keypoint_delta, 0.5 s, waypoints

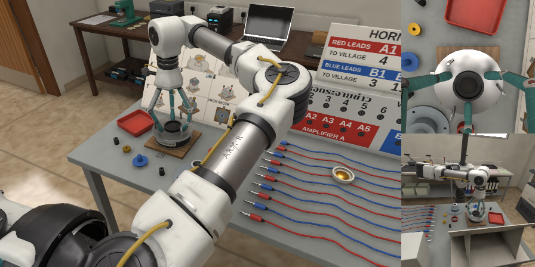R -91 497 689, 0 100 0, 83 0 56, 66, tips 0 -40 199, 34 20 199, -34 20 199. Base. Camera 1385, 0 61 79, 100 0 0

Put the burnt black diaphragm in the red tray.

R500500500524500516477500484t500516498i482489497m519489497 B500500500
